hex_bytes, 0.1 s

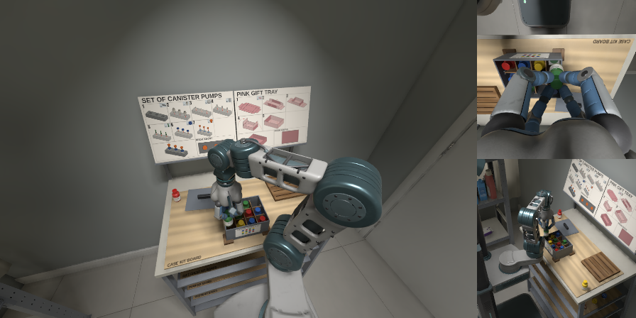R -40 516 361, -1 100 0, -85 0 52, 20, tips 0 -20 157, 20 0 158, 0 20 158, -20 0 157. Base. Camera 704, 0 60 80, 100 0 0

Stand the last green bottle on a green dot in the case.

7E67ED802800800800F79800800800800800800800800800800800800800800800
